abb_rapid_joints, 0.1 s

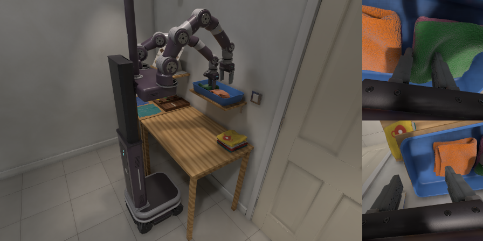R joints 4 26 19 90 1 39 -5, 510 -222 500, 11 0 -99, 0 100 0, 76. L joints -26 59 16 55 -8 47 31, 562 -28 380, 10 6 -99, 0 100 7, 35. Torso joints 991. Base. Camera -493 -1172 951, 48 72 -50, 84 -55 2
T_ROB_R: MoveAbsJ [4.4,25.7,18.6,89.9,0.7,39.3,-5.0], vmax, fine, tool0;
T_ROB_R: g_MoveTo 75.8;
T_ROB_L: MoveAbsJ [-25.8,58.5,15.7,54.9,-8.0,47.5,30.8], vmax, fine, tool0;
T_ROB_L: g_MoveTo 35.2;
Set_torso [991.1];
Set_base [0.0,0.0,0.0];

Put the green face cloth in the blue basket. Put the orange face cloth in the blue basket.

T_ROB_L: MoveAbsJ [-25.4,56.9,15.9,56.0,-6.3,46.9,29.2], vmax, fine, tool0;
Set_base [-0.1,-0.1,0.0];
